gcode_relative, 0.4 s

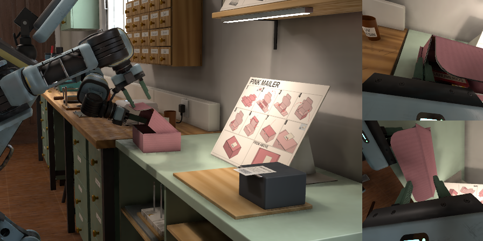R 529 -31 177, 46 -2 -89, 89 -4 46, 53. L 563 82 85, 95 -1 -32, 0 -100 1, 2. Base. Camera 186 -1707 362, 28 95 -15, 96 -28 0

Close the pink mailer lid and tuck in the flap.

T1 G91 G1 X0.0 Y0.0 Z0.0 A0.0 B0.0 C0.0 S53.6
T2 G91 G1 X-0.3 Y-0.3 Z-0.5 A-0.1 B0.0 C0.3 S14.2
